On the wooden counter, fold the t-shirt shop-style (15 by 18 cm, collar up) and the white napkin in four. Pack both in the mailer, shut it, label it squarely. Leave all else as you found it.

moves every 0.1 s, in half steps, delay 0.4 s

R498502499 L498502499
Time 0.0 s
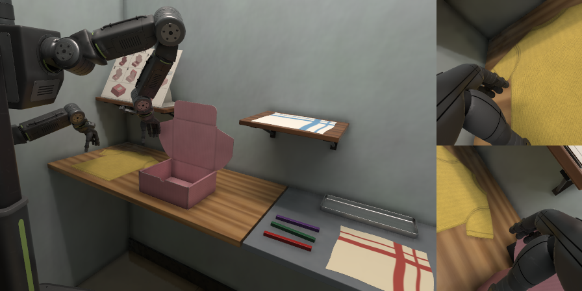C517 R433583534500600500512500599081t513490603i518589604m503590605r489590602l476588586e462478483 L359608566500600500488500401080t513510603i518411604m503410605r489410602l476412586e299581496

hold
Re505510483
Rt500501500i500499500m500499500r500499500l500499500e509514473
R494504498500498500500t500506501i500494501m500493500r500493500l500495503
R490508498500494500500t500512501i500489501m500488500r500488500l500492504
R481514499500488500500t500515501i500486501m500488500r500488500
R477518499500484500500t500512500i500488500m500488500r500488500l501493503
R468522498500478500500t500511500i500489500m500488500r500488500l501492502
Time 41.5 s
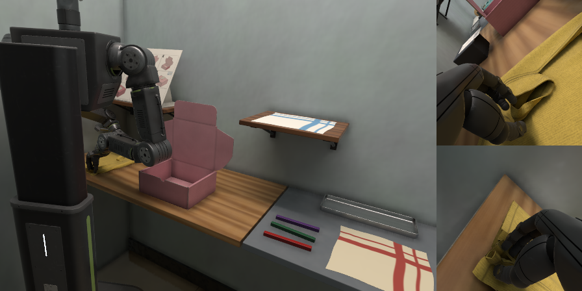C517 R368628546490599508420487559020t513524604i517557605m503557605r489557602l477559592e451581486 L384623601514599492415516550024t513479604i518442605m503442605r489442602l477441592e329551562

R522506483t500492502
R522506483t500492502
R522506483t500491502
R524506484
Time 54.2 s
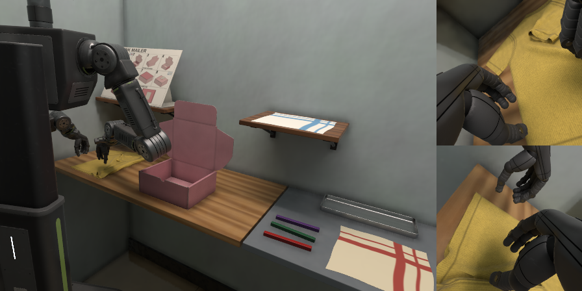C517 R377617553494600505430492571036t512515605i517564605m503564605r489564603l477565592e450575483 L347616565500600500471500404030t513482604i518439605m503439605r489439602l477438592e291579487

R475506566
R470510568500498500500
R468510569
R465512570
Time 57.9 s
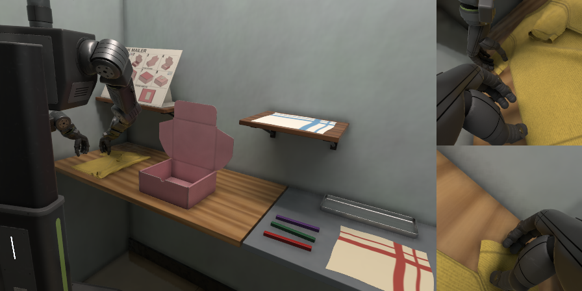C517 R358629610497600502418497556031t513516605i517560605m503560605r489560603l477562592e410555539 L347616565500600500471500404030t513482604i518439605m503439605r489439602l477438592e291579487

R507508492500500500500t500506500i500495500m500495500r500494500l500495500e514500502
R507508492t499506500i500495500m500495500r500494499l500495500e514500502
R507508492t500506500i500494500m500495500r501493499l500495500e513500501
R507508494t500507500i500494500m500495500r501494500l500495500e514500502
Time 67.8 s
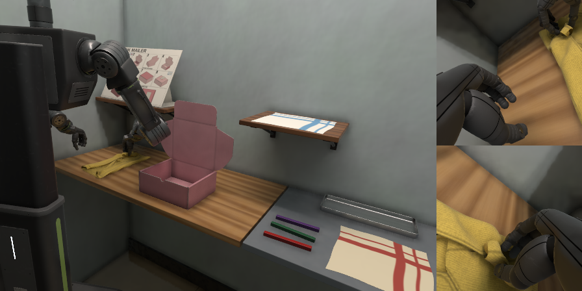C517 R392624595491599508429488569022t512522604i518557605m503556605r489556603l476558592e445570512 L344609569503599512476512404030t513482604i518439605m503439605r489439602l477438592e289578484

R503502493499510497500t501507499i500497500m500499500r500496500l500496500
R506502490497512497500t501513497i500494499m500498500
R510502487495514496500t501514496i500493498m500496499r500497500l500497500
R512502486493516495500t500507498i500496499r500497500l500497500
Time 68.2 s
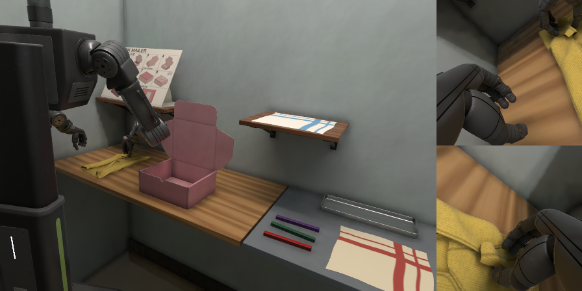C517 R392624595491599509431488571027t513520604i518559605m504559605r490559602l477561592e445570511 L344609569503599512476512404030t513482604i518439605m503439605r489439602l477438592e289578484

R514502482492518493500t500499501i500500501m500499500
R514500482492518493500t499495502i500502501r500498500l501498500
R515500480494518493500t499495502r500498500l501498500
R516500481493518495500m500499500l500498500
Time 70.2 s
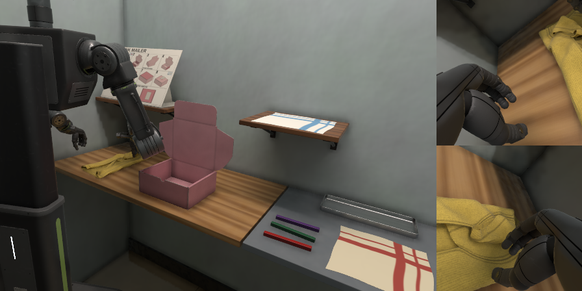C517 R404619585498600508475491596026t513520604i518559606m504559605r490559602l477561592e443577492 L344609569503599512476512404030t513482604i518439605m503439605r489439602l477438592e289578484

hold
hold
R495502507t500503500i500496500m500497500r500498500l500497500 L507506494
R488502514498498499500t500505500i500494500m500495500r500496500l500495500 L513512490
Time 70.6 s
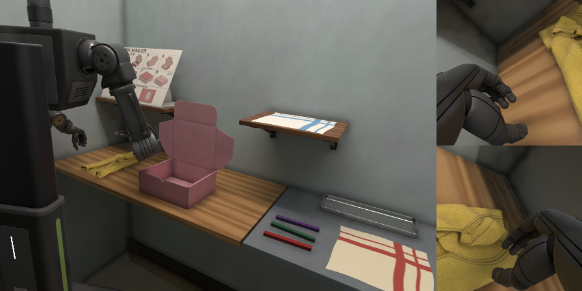C517 R405616585497599514483486598026t513520604i518559606m504559605r490559602l477561592e441578488 L344609569503599512476512404030t513482604i518439605m503439605r489439602l477438592e289578484

R481504525498496499500i500494500m500495500r500496500l500495500 L521520485498502499500
R476504531496494498500t500504500i500494500m500495500r500496500l500494500 L527526481
R472504536496494498500t500504500i500494500m500495500r500496500l500494500 L532532479498504499500
R471506538496494500500t500504500i500495500m500494500r500496500l500494500 L536536476
R469508539496494500500t500504500r500496500 L538538477
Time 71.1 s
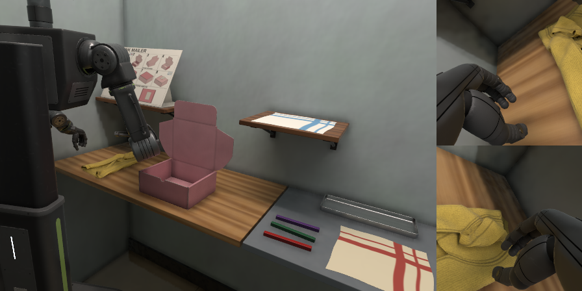C517 R404616586498599514483486598021t513522604i518555606m504556605r490557602l476558592e440578489 L345609569503599512476512404030t513482604i518439605m503439605r489439602l477438592e290578484

R471508540496494500500t500504500r500495500 L536538476499502502500
R471508538496494498500t500503499i500497499m500498499 L535538478
R473508534494496498500t501511496i499493497m500496498 L530536480497502501500
R478510528t500501500i500499500m500499500 L525534482498502499500
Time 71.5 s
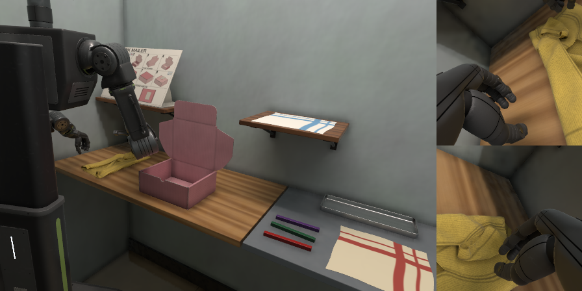C517 R400617591498599511480488597009t513527604i518548606m504550606r490552602l476551592e438578495 L349614566503599511474512404030t513482604i518439605m503439605r489439602l477438592e292578482

R485510520496498498500t500506498i500497499m500499499 L519532486
R491514511496498498500t500500501i501500500m500501500 L513530490500502500500e498500504
R495516507t500498501i500502500m500501500 L507528494e492500510
R497522503496500500500m500502501e501494513 L503526497e489500511
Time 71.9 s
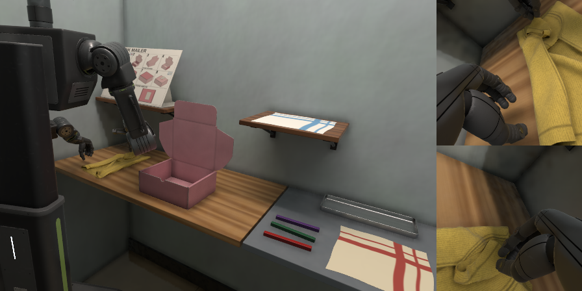C517 R396618597498600509477491597000t513533603i517544605m504546605r490547602l476549592e434577503 L355619563502599511473511404030t513482604i518439605m503439605r489439602l477438592e297579479

R497526503496500500500e505494513 L501526498
R497528501e509492515 L501524498
R500526500496500498500e509492515 L501522498
R500522500e506494511 L501518498
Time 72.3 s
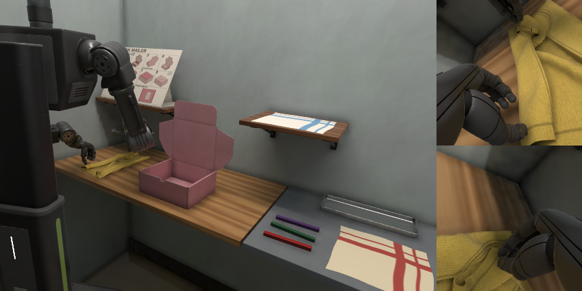C517 R394620599499600506476493597000t513534604i518545605m504546604r490547602l476549592e432576506 L357624561503599510472510404030t513482604i518439605m503439605r489439602l477438592e298579479

R500516500 L501512498
R502512501 L501510498
R505508498 L499508497
R508504497 L498508495
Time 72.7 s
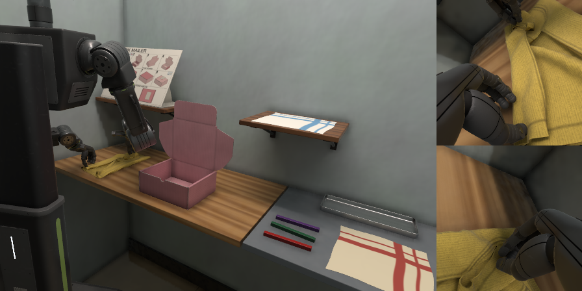C517 R394624600499600504476496597001t513533604i518546605m504547605r490547602l476549592e433575508 L357627561502599510472510405030t513482604i518439605m503439605r489439602l477438592e297579480

R513502495 L496508494
R518502492500502500500 L495508491
R523502490 L495508491t501502501
R527502487500504500500 L494506489t501504501
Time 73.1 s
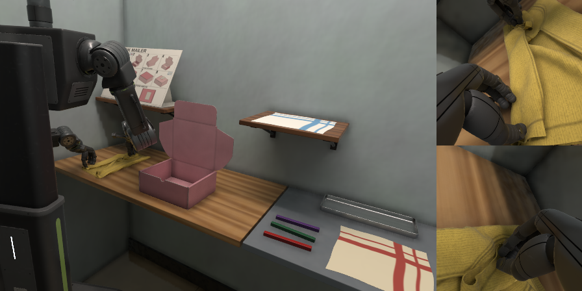C517 R394626600499600504476496597001t513533604i518546605m504547605r490547602l476549592e433575509 L357628561503599510472510405029t512481604i518439605m503439605r489439602l477438592e297579480

R529502488 L494506489
R529502486500504500500 L492506488t500507502
R532502485 L492506488t500508502
R532500485500504500500 L492508488t499509501
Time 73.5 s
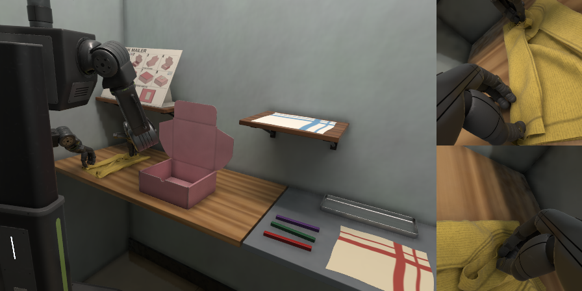C517 R396626599499600504477496597001t513533604i518546605m504547605r490547602l476549592e435575508 L357628560503599510472510405026t513478604i518439605m503439605r489439602l477438592e297579479

R531500487500504500500 L494508489t499509501
R529500488500504500500 L495508491t499509501
R527502487500504500500 Lt499510501
R523502490500506500500 L496506494
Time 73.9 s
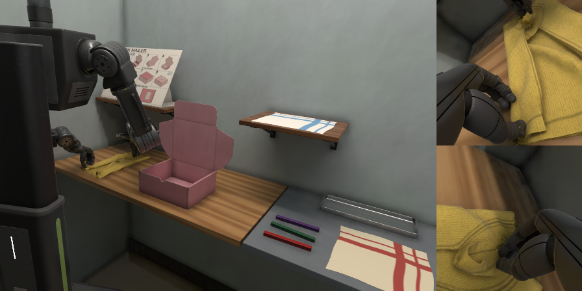C517 R401626597499600504479496598001t513533604i518546605m504547605r490547602l476549592e438575505 L356628559503599510472510405026t513478604i518439605m503439605r489439602l477438592e296578478

R523502492500506500500 L497502497t499510501
R518498492500508500500 L496494498t499510501
R518492494500510500500 L497484501500502500500
R515484495502512501500 L498470504
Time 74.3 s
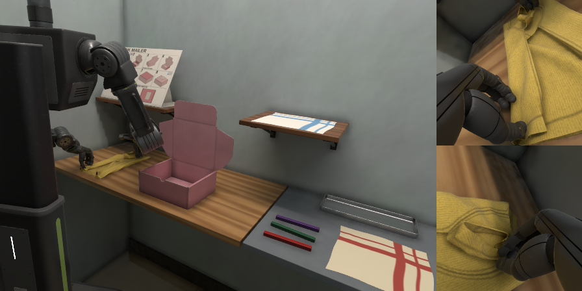C517 R406626595499600504481496598001t513533604i518546605m504547605r490547602l476549592e441575503 L356628558503599510472510405028t513480604i518439605m503439605r489439602l477438592e296578477

R515478495504514500500 L499460508500504500500t500502500
R512474496504516500500 L498454510500504500500t500495499
R512472496504516500500 L498454510500504500500t501493499
R510476497503514499500 L499460508500504500500
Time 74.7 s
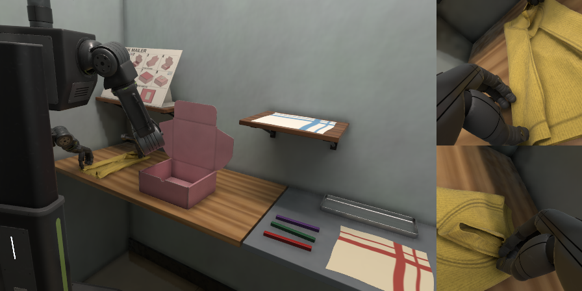C517 R409625594499600504484496599001t513533604i518546605m504547605r490547602l476549592e442575501 L355627557503599510472510405036t512488605i518439605m503439605r489439602l477438592e295578477

R507482499502510501500 L500470506t500497500
R504488500502506501500 Lt500498500
L499492502
hold
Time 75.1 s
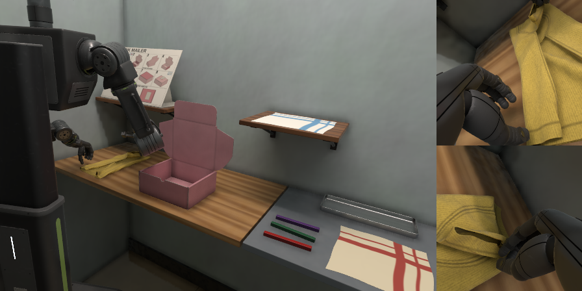C517 R411621593500600506492494600001t513533604i518546605m504547605r490547602l476549592e442576498 L355620559503599510470510405034t512486605i518439605m503439605r489439602l477438592e294578479

hold
hold
hold
R499500497504498500500t500496500i500503500m500503500r500503500l501503500
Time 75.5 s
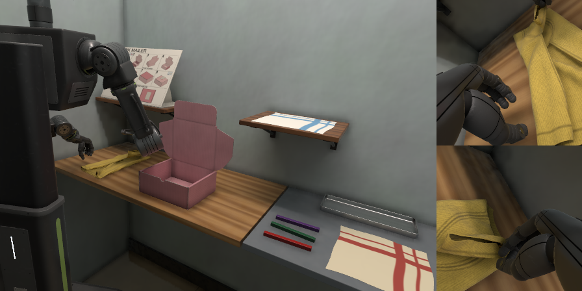C517 R412619593499600507497493600001t513533604i518546605m504547605r490547602l476549592e442576498 L355617560503599510469510405030t513482605i518439605m503439605r489439602l477438592e293578480

R498496495509498499500t500491500i500509500m500508500r500509500l500508500
R496490494515494500500t500486500i500514500m500513500r500514500l500513500
R497486492519492501500t500487500i500513500m500512500r500512500l501510500
R497486492521490502500r500508500l500508500
R496488490519490501500
R495490491517490501500r500501500
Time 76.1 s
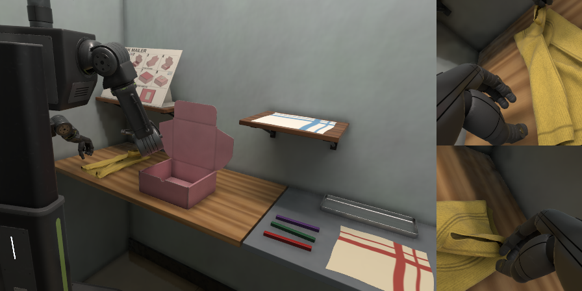C517 R412619593499600508496492600008t513529604i518550605m504550605r490551602l477552592e442576497 L355616560503599510469510405030t513482605i518439605m503439605r489439602l477438592e293578480

R493492491513488501500
R488496493508486501500
R483498493504484502500
R476502496502482501500
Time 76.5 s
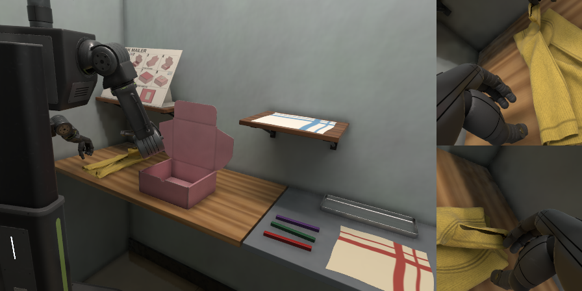C517 R411616593498598518492482598033t513517604i518562605m504562605r489563602l477564592e444576493 L355616560503599510469510405030t513482605i518439605m503439605r489439602l477438592e293578480

R468502498502480501500
R463504500500480500500
R463504500500482500500
R469504502500484500500
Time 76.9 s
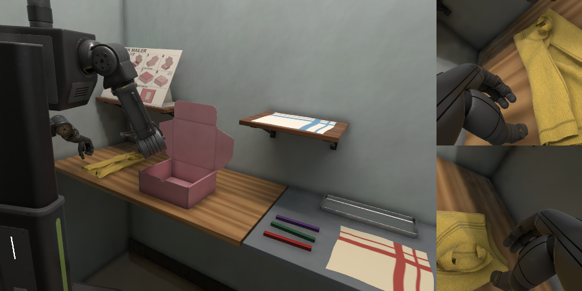C517 R410615592497597524485476596034t513516604i518562605m504562605r489563602l477564592e446576491 L355616560503599510469510405030t513482605i518439605m503439605r489439602l477438592e293578480

R476502501500488500500
R485502500
hold
hold
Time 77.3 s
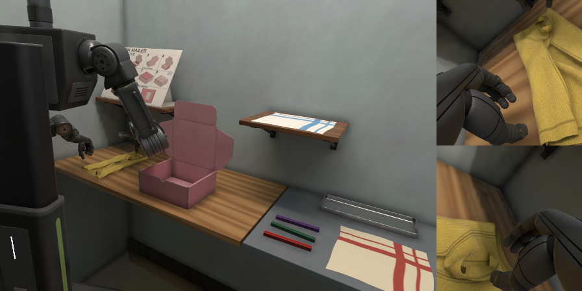C517 R404615592494597523475476594034t513516604i518562605m504562605r489563602l477564592e447575493 L355616560503599510469510405030t513482605i518439605m503439605r489439602l477438592e293578480

R498502499
hold
hold
R492502503498500499500t500505500i500496500m500496500r500495500l500496500 L502502501t500499500i500501500m500501500r500501500l500501500
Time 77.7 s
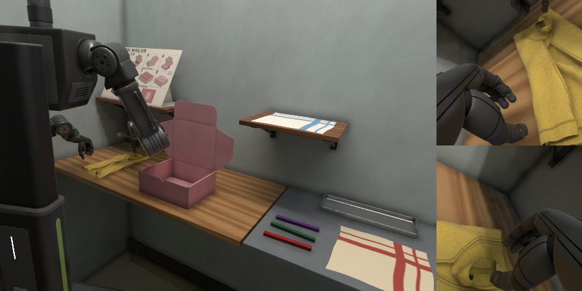C517 R402615592493597523471476592034t513516604i518562605m504562605r489563602l476564592e447574495 L355616560503599510469510405030t513482605i518439605m503439605r489439602l477438592e293578480

R484502508494500500500 L503500503
R472504515490500498500m500496500r500495500l500496500 L504498506
R466506519486500497500t500504500i500496500m500496500r500495500l500495500 L506498507500502500500
R463506522487500495500m500496500r500495500l500495500 L507498509
R466508521485500494500t500503500i500497500m500496500r500495500l501494500 L510498513500504500500
R471508518487500495500t500503500i500496500m500496500r500495500l501494500 L511496515
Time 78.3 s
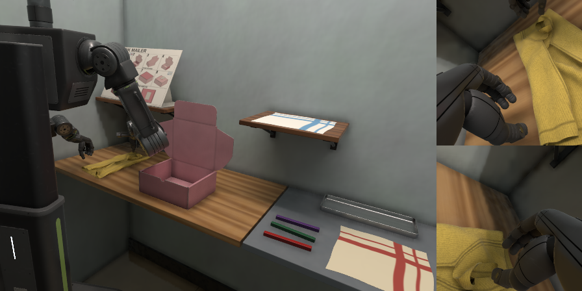C517 R400615593493597522471477593026t513520604i518559605m504559605r489559602l476561592e447575496 L355616560503599510469510405029t513481605i518440605m503440605r489440602l477438592e293578480

R478510512489500495500t500503500m500496500r500495500l500494500 L513496516
R486514507491500496500t500504500i500496500m500495500r500496500 L514494519501504498500
R492520503493500497500t500504500i500496500m500495500r500497500 L516496519
R497526501t500504500i500496500 L517496522500504500500
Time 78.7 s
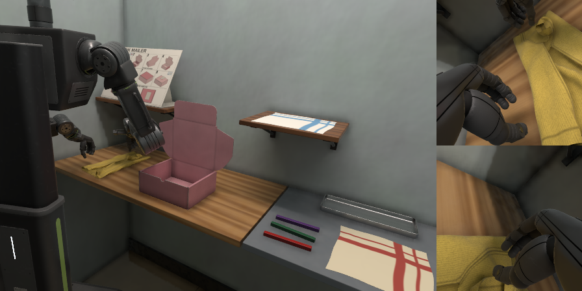C517 R395617596496599514470485594019t513523604i518555605m504554605r489553602l477555592e442575502 L357616562503599510468510406028t513481605i518440605m503440605r489440602l477439592e294579482

R501532498494500498500t500504500i500496500 L516496524500504500500
R503530499t500504499i500498500 L518496525500504500500
R503526497t501516494i500492497m500495498 L517498527500504500500
R506518496t500502500i500499500m500499500 L517500527500504500500
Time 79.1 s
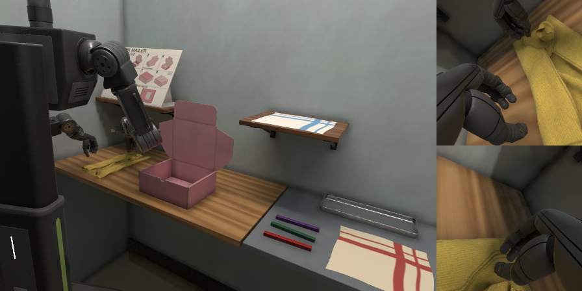C517 R393619597497600509470491595009t513528604i518550605m504548605r489548602l476550592e439575506 L359615565504599510466510406028t513481605i518440605m503440605r489440602l477439592e296580485

R509510493t501509497i500495498m500498499 L516500528500506500500
R515506489500502500500t500495502i500502501m500503501 L518500529
R523504486499504502500 L519502534501506498500
R529502482499506502500 L523502540501506498500e510502549
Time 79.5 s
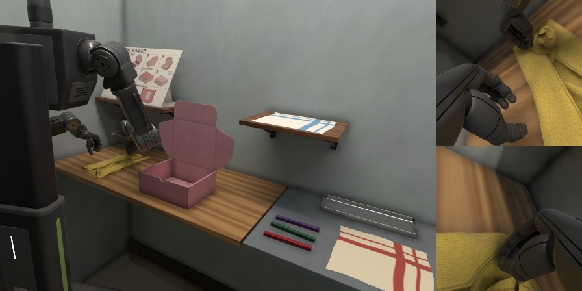C517 R393623597498600507470493595000t513537602i518545604m504545604r489547602l476550592e438575507 L362614569504599509464510407028t513481605i518440605m503440605r489440602l477439592e298581490

R534502481500508500500 L526504547501508498500e504498564
R534502479500510500500 L530504553501510498500e498494579
R534502479500510500500 L530504558501510498500e504492580
R534502481500510500500 L531506560499510497500
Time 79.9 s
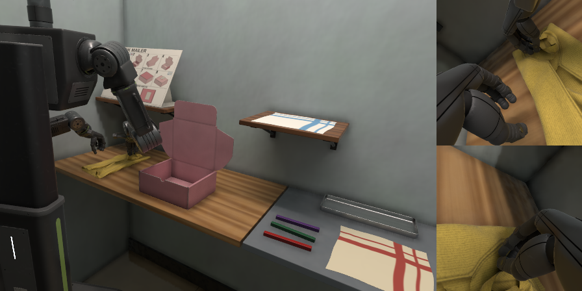C517 R395624595498600507471493595001t513533604i518547605m504547605r489547602l476550592e439575505 L365614574504599509462510408028t513481605i518440605m503440605r489440602l477439592e300581495

R530500484500512500500 L533506561499510497500
R529496488502514501500 L532506559499510497500e516486571
R525488493504518502500e508502481 L529504555499508497500e509482573
R525480497507522505500 L525504549499508497500e506480565
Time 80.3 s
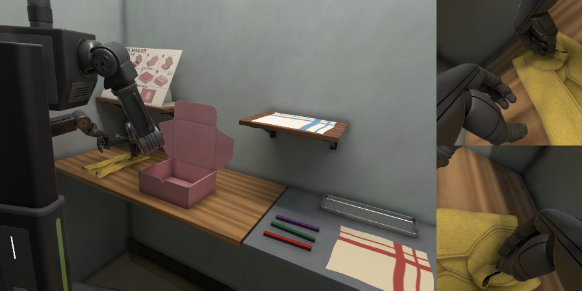C517 R401624593498600507476493597003t513532604i518547605m504547605r489547602l476550592e442575501 L369615582505599509457510410028t513481605i518440605m503440605r489440602l477439592e301581505

R523474501508526506500 L521504543499506497500e509484551
R521472502508524506500 L517504533
R516476502509520504500 L512502522501504498500
R508484501506512502500 L508502512
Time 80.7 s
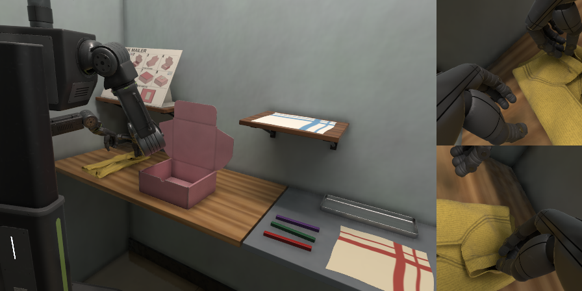C517 R405623591498600508483492598003t513532604i518547605m504547605r489547602l476550592e443576498 L374615591507599508453510412028t513481605i518440605m503440605r489440602l477439592e303579516

hold
R501498498
hold
hold
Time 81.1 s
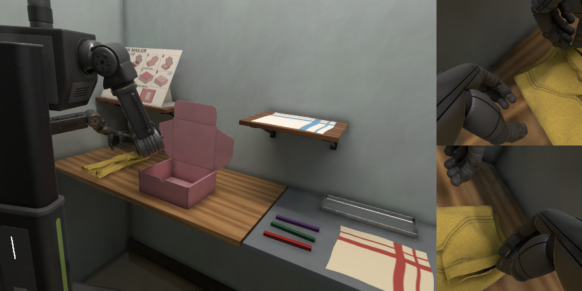C517 R408619592496599513496487599003t513532604i518547605m504547605r489547602l476550592e443576495 L377616596508599507451510414028t513481605i518440605m503440605r489440602l477439592e305577523

Le507502494
Le518508482
Le529512471
hold
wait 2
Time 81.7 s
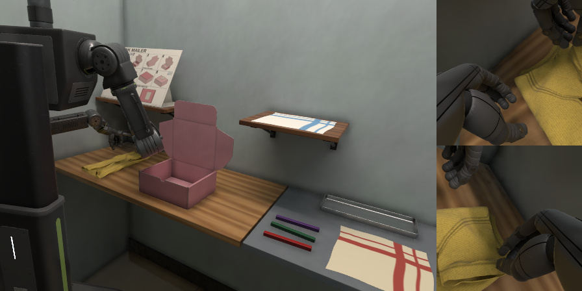C517 R409618592496599514497486599003t513532604i518547605m504547605r489547602l476550592e443577494 L377616597508599507450510414028t513481605i518440605m503440605r489440602l477439592e306577524

hold
hold
R501502503499506502500t500495500i500504500m500504500r500505500l500504500 L506502507500504500500
R506502507499510502500t500489500i500510500m500510500r500509500l501508500 L515502517498506499500e503490529
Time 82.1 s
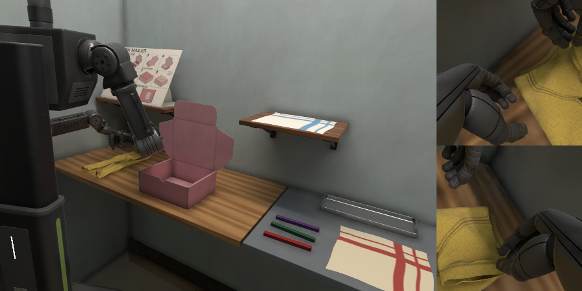C517 R409618592496599514497486599003t513532604i518547605m504547605r489547602l476550592e443576494 L378616597508599507450510414028t513481605i518440605m503440605r489440602l477439592e309578521

R508504512497518503500t500488500i500511500m500511500r500509500l500509500 L525506530498510499500e503480551
R512504518497522503500i500508500r500508500l500508500 L532508537497514497500e502472568
R513504521496526505500 L536510543497516497500e506464576
R515506521496526505500 L539510546495516496500e517462574
R517506522496526505500 L539512546494516498500
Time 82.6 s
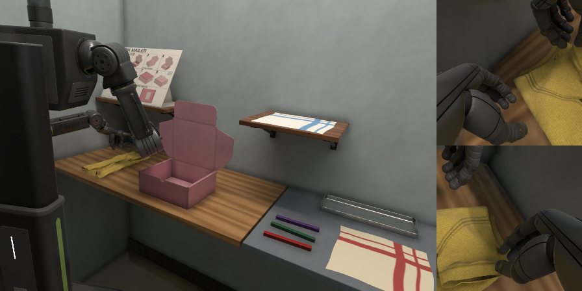C517 R409618592496599513499487599011t513528604i518551605m504552605r489552602l477553592e442577494 L378616598508599507449510415028t513481605i518440605m503440605r489440602l477439592e310578522

R517508522494524504500 L539512546494516498500
R515508521494522504500 L535514540494516498500
R513508521494518504500 L531512534496514498500
R510510517496514505500 L525516528496510500500
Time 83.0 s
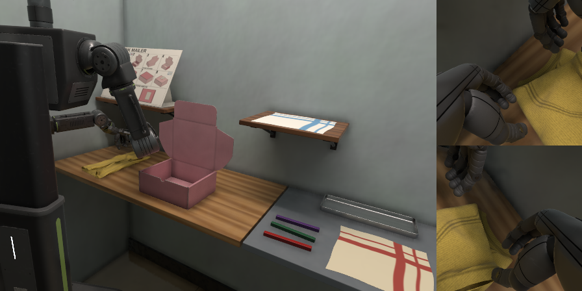C517 R411619595495599512512489599027t513519604i518559605m504559605r489560602l477561592e438578497 L384617604510599504443509419028t513481605i518440605m503440605r489440602l477439592e311573532

R508514516497510503500 L521518522496508500500
R509518515497508503500 L518522518496506500500
R507520516497506503500 L515522515496506500500
R505518513497504503500 L510520513496504500500
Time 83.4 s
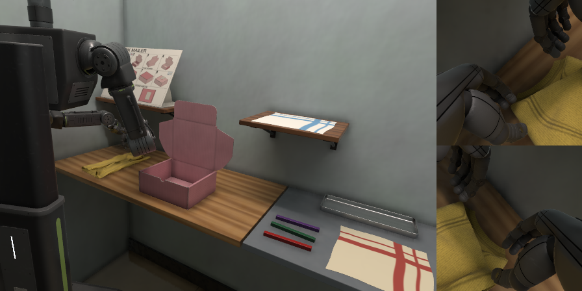C517 R413620599494599509524493597028t513519604i518559605m504559605r489560602l477561592e434578500 L390620611511599500436507423028t513481605i518440605m503440605r489440602l477439592e317567541

R503516510e507492516 L508516507497504501500
Re511494511
hold
L500502500
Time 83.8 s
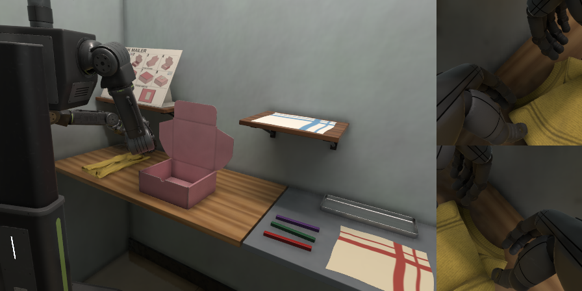C517 R415622601492599507529495596028t513519604i518559605m504559605r489560602l477561592e433577503 L393623614511599497433505426028t513481605i518440605m503440605r489440602l477439592e323564545

hold
hold
hold
R500504500499500502500 L501504498
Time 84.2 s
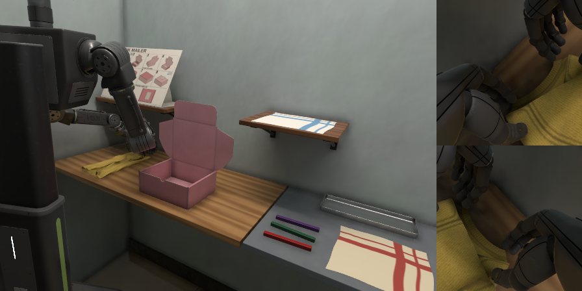C517 R415624603491599506530496595028t513519604i518559605m504559605r489560602l477561592e434576505 L394624615510599496432504427028t513481605i518440605m503440605r489440602l477439592e326561547

R498510499 L501508498
R498516499497498501500 L501514498497502501500
R498520499497498501500 L501520498
R498522499496498500500 L502522496e513486512
R498522499496498500500 L502522496499502502500e511486511
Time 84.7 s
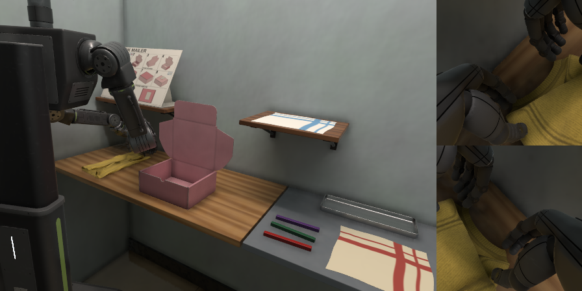C517 R415624603491599506530497595028t513519604i518559605m504559605r489560602l477561592e434576505 L394625615510599496432504427028t513481605i518440605m503440605r489440602l477439592e326561547

R497520497 L501518498e508486512
R496516498497498501500 L498514499499502502500e509488510
L499510497
hold
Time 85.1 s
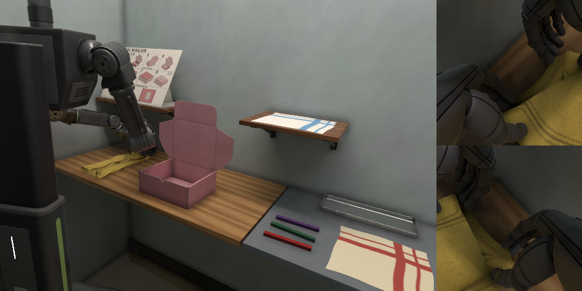C517 R415627603490599504529498596028t513519604i518559605m504559605r489560602l477561592e433576506 L394627615510599494431503428028t513481605i518440605m503440605r489440602l477439592e328560547

Rt500499501
hold
Rm499501500
R501508498
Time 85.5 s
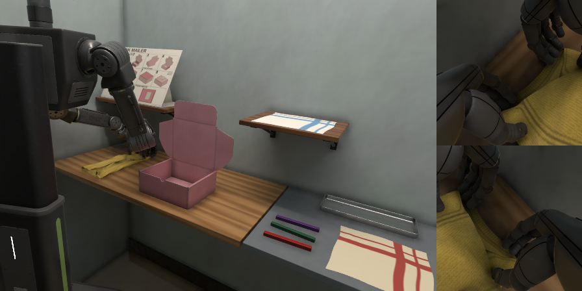C517 R415629603490599503528500596027t512520604i518559605m504559605r489560602l477561592e433576507 L394629615509599494430502428028t513481604i518440605m503440605r489440602l477439592e329558549

Rt501502500i500498500m500498500r500497500l500497500 Lt500498500i500503500m500503500r500503500l500503500
Rt501505500i500495500m500496500r500495500l500495500 Lt500496500i500505500m500505500r500505500l500505500
R500508496r500495500 L497508497i500505500m500505500r500505500l500505500
R498508495i500495500m500496500r500495500l500494500 L495508496t500496500i500505500m500505500r500505500l500505500e487502501
R499508493t501505500i500495500m500496500r500495500l500494500 L494508493t500495500i500505500m500505500r500506500l500505500e484502502
Rt500505500i500495500m500496500r500495500l500494500 Lt500495500i500506500m500505500r500506500l500505500e484502502
